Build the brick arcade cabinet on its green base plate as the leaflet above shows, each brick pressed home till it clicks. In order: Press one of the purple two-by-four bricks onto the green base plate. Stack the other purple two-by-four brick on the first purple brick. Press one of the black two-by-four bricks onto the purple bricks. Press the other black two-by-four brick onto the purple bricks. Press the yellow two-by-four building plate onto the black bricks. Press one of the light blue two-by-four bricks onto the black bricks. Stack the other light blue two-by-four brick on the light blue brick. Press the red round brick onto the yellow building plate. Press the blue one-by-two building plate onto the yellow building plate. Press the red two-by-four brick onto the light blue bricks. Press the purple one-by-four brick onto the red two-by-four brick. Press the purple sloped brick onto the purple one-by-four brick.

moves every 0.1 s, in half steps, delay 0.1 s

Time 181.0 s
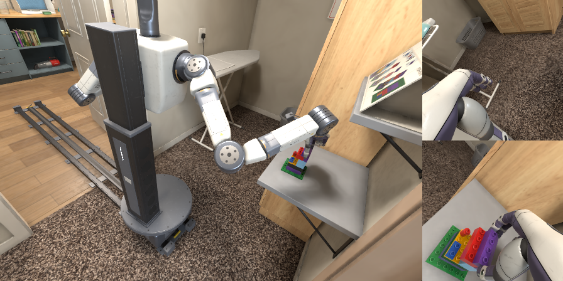C537 R610623410510599493555501583057t515508624i523581625m507581624r490543556l478541551e523606371 L413655559500600500405500468096t515512623i521394624m504394625r487393622l472396602e339625493

hold
R500502498t502534494i499485498m499484497
Rt501512500i500495500m500494500
R500500498t500499500i500501500m500501500
R500496498t500497500i500503500m500503500
R494478499t500496500i500505500m500505500
R486458501t500489499i500514500m500514500r500498504l500500503e502482491
R466442503t500492499i500511500m500511500r500499504l500499503
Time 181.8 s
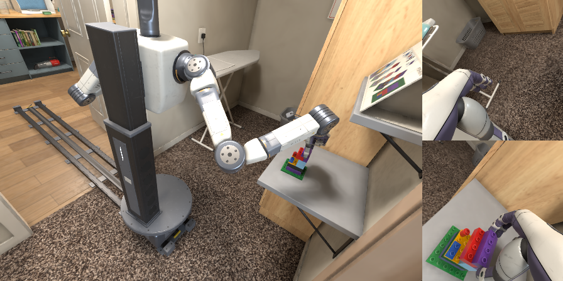C537 R610621410509599492555501583064t515505624i523584625m507584625r490543556l478541551e524605371 L413654559500600500405500468096t515512623i521394624m504394625r487393622l472396602e339625493

R444436504t500497500i500506500m500506500r500498507l501498506
R425440504l500499504
R413448506t501502500i500499500r499500504l500500503
R407464506r500500502l500500502
R409478505t500501500r500500502
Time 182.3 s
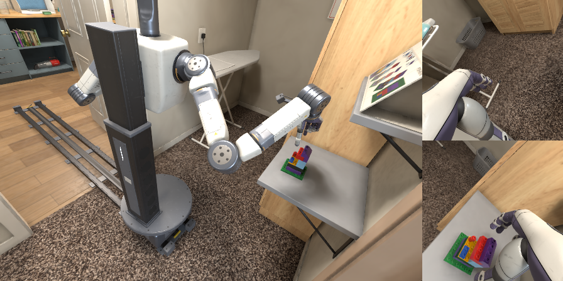C537 R594606411510599492555501583080t515499624i523594625m507594625r490541563l478540557e518604368 L413655559500600500405500468096t515512623i521394624m504394625r487393622l472396602e339625493

R427500503
R451516502r500500502l500500501
R476514503
R492506502
Rl501499501
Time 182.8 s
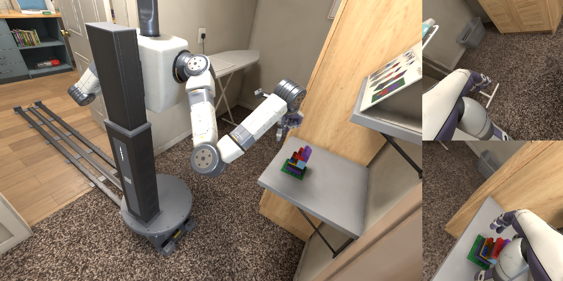C537 R578605412509599492555502583079t515500624i523594625m507594625r490541566l478540559e507608367 L413655559500600500405500468096t515512623i521394624m504394625r487393622l472396602e339625493

hold
hold
hold
hold
hold
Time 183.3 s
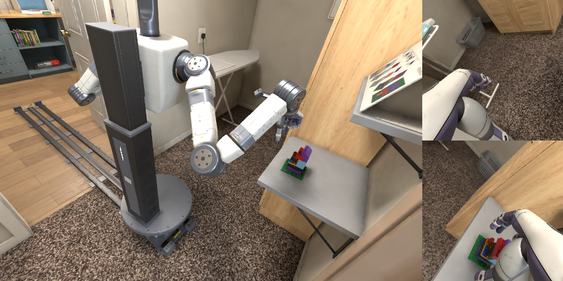C537 R578605412509599492555502583079t515500624i523594625m507594625r490541567l479539560e507608367 L413655559500600500405500468096t515512623i521394624m504394625r487393622l472396602e339625493

hold
hold
hold
hold
hold
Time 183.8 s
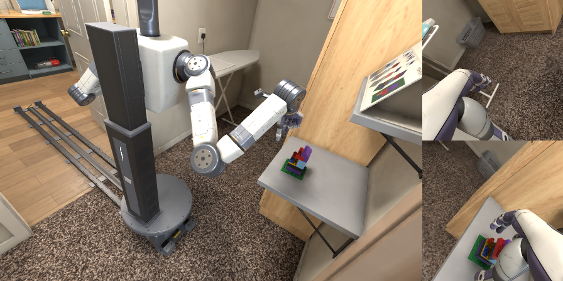C537 R578605412509599492555502583079t515500624i523594625m507594625r490541567l479539560e507608367 L413655559500600500405500468096t515512623i521394624m504394625r487393622l472396602e339625493

done
